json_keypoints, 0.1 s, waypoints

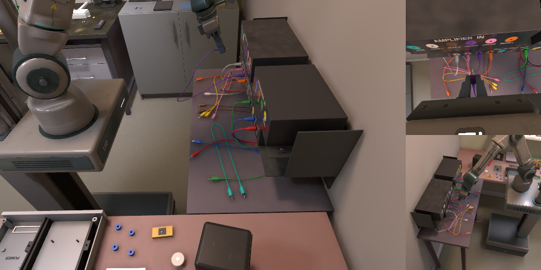R 514 302 1025, 37 1 -93, 3 -100 -1, 11. Base. Camera 476 -540 1427, -4 71 -70, 100 1 -4
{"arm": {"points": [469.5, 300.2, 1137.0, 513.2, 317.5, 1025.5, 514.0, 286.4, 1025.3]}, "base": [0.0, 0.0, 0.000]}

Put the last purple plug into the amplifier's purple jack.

{"arm": {"points": [517.5, 300.9, 1138.1, 561.2, 312.8, 1026.5, 561.8, 292.8, 1026.4]}, "base": [0.1, 0.0, -0.001]}
